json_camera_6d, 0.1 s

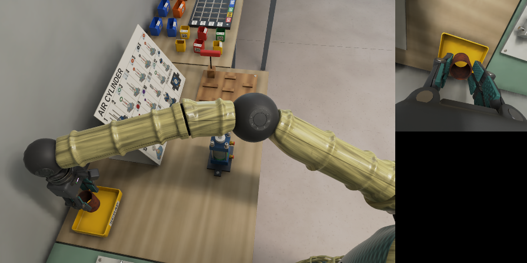R -326 188 861, 7 56 82, -19 82 -54, 45. Base. Camera 921, -7 -56 -83
{"arm": {"position": [-0.326, 0.188, 0.861], "rotation": [0.980, 0.116, -0.163, -0.187, 0.819, -0.543], "gripper": 0.045}, "base": [0.000, 0.000, 0.000]}

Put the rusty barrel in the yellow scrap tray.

{"arm": {"position": [-0.324, 0.208, 0.891], "rotation": [0.980, 0.117, -0.162, -0.188, 0.818, -0.544], "gripper": 0.035}, "base": [0.000, 0.000, 0.000]}
